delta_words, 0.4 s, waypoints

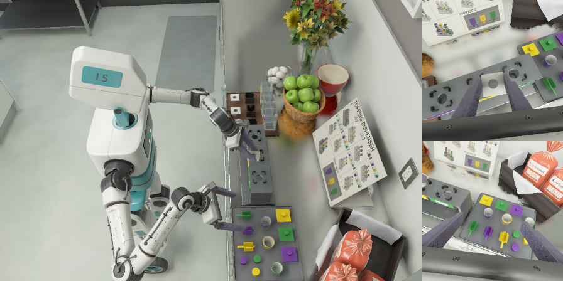R 53 1138 542, 71 69 15, 21 0 -98, 128. L 138 1173 825, 55 82 -11, -20 0 -98, 48. Base. Camera 2283, -3 79 61, 100 4 0

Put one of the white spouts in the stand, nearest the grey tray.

R right 0 tipaway 0 L right 23 down 18 near 65 ccw 8 close 10 B500500500
